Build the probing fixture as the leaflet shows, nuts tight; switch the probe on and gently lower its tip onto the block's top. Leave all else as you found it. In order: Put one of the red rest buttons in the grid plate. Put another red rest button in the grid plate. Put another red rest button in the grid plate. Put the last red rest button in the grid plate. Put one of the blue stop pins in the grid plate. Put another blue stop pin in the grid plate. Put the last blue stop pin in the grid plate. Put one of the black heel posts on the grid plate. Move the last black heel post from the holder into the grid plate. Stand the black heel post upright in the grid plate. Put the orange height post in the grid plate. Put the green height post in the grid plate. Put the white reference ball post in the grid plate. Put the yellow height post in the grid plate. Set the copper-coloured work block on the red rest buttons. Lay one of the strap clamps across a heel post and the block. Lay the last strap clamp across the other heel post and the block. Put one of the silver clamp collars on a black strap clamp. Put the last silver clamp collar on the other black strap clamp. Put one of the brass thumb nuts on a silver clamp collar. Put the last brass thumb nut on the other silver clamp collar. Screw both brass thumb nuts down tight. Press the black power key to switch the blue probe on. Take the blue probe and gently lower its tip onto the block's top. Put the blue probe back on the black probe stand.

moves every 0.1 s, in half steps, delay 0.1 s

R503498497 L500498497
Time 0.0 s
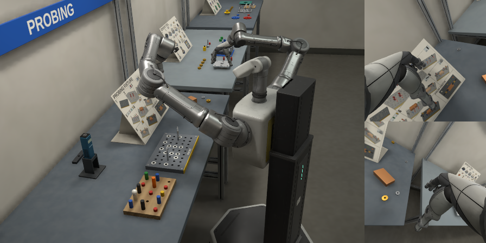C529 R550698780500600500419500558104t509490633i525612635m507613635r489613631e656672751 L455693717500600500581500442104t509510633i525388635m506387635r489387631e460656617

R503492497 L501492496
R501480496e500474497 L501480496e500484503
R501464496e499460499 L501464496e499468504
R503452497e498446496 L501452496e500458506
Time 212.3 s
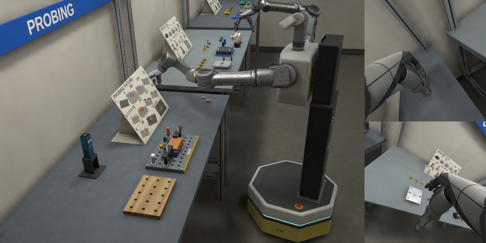C529 R599678883500600500411500546104t509490633i525612635m507613635r489613631e708653870 L445734792500600500597500478005t517463622i518433623m507453569r489455561e524692715

L503388497t500497499i500501500m500499501r500500502
L502388489t500497499m500500503r500500503
L505392480t500497499m500500504r500501503
L507400460t500497499e495444479
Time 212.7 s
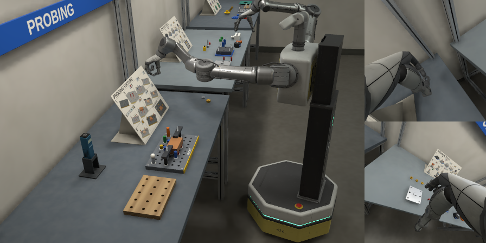C529 R599678883500600500411500546104t509490633i525612635m507613635r489613631e708653870 L445710791500600500597500478005t517463622i518432623m507452571r489455563e523680715

L510408441
L512420422
L513432412t500496498i501504499m500501501r500500501
L514444404t500496498
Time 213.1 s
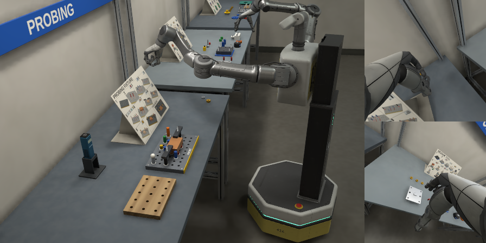C529 R599678883500600500411500546104t509490633i525612635m507613635r489613631e708653870 L447692776499600500597501478005t517463622i518432623m507452572r489455564e520672700

L516454399t500495498i501505499m500500499r500499499
L516462393t500494498m500499498r500499498
L516468393t500494498i500505498m500500497r500499497e503488411
L516476390t500494498m500500497e508490408
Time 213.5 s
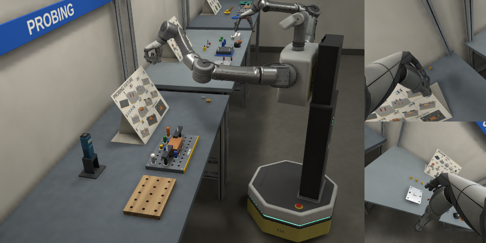C529 R599678883500600500411500546104t509490633i525612635m507613635r489613631e708653870 L450683754499600500597501477005t517463622i518433623m507452571r489454563e520670678

L516478390t500494498m500499497r500499498e513494412
L516484390t500493498e517498413
L517486389e521498414
L517490386e527496414
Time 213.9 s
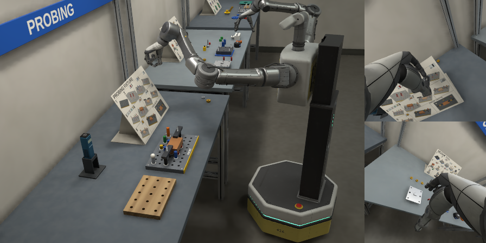C529 R599678883500600500411500546104t509490633i525612635m507613635r489613631e708653870 L454679730499600500597501477005t517463623i518433623m507451568r489453561e524669657

L516494387
L516496387
L517500389
L517502389
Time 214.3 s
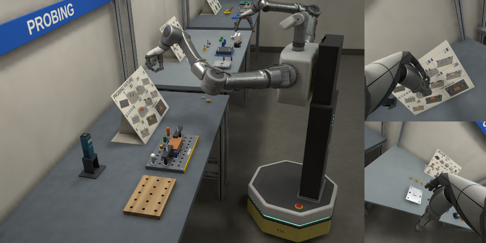C529 R599677883500600500411500546104t509490633i525612635m507613635r489613631e708652869 L457679706499600500597501477005t517463623i518433623m507451568r489453561e532668637

L517504389
L517506392
L517506392
L517510392e565476437
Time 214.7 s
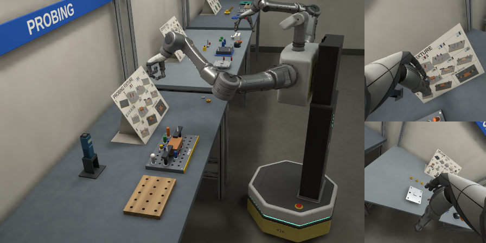C529 R599677883500600500411500546104t509490633i525612635m507613635r489613631e708652869 L460680682500600500597500477005t517463623i518433623m507451568r489453561e545666620

L517512392
L517514392
L517518394
L517522394
